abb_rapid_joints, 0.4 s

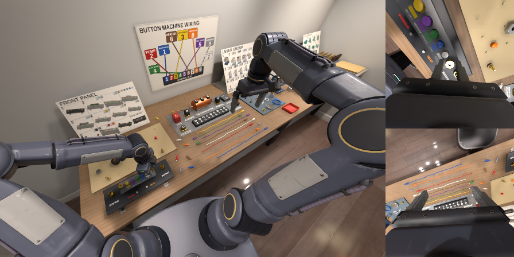R joints 25 2 19 82 -21 94 -8, 381 -366 355, 0 0 -100, 0 100 0, 110. L joints 11 39 41 119 -55 55 -40, 368 93 77, 0 0 -100, 96 -29 0, 29. Torso joints 493. Base. Camera 47 -25 704, 62 -20 -75, -31 -95 0
T_ROB_R: MoveAbsJ [25.1,2.0,18.7,82.0,-20.5,93.6,-8.2], vmax, fine, tool0;
T_ROB_R: g_MoveTo 110.0;
T_ROB_L: MoveAbsJ [11.1,38.7,40.7,119.1,-54.6,55.3,-39.9], vmax, fine, tool0;
T_ROB_L: g_MoveTo 29.5;
Set_torso [493.4];
Set_base [0.0,0.0,0.0];

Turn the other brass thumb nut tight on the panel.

T_ROB_L: MoveAbsJ [4.0,35.5,31.4,119.1,-49.0,50.9,3.5], vmax, fine, tool0;
Set_base [-0.1,-0.2,0.0];
